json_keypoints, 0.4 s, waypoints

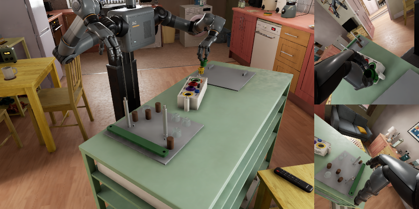R 374 -477 1227, 0 0 -100, 100 0 0, 96, tips 17 -13 122, 29 106 123, 6 107 125, -18 107 121. L 493 150 1052, 0 -1 -100, 13 99 -1, 29, tips 17 -23 123, 25 -68 125, 6 -69 124, -13 -42 57. Base. Camera 1159 -1085 1512, -57 66 -49, 77 63 -5
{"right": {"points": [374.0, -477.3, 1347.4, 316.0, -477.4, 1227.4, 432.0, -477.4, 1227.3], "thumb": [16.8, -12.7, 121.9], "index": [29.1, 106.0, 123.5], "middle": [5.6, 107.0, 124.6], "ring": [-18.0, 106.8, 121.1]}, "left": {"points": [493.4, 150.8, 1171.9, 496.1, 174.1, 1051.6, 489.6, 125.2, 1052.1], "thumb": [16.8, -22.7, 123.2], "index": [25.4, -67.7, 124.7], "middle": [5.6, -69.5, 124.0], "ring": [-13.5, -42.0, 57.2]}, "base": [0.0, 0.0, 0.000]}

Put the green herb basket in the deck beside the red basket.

{"right": {"points": [373.9, -477.5, 1347.1, 315.9, -477.5, 1227.2, 431.9, -477.5, 1227.1]}, "left": {"points": [494.9, 72.8, 1139.8, 497.4, 87.9, 1019.5, 491.9, 53.9, 1020.1], "thumb": [18.1, -32.6, 121.2], "index": [25.0, -62.0, 123.4], "middle": [5.6, -66.3, 123.0], "ring": [-13.3, -41.7, 57.5]}}
